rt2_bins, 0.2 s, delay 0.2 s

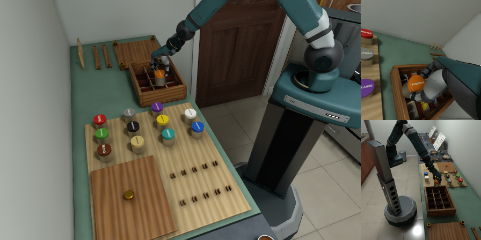R 197 -587 167, 10 2 -100, 6 -100 -1, 31, tips 15 15 124, 15 76 126, 6 45 67. Base. Camera 921 7 767, -60 -40 -70, -56 83 1

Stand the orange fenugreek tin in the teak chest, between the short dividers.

0 126 96 127 128 128 125 214 128 128 128 128 128 128 128 128 128 128 128 128
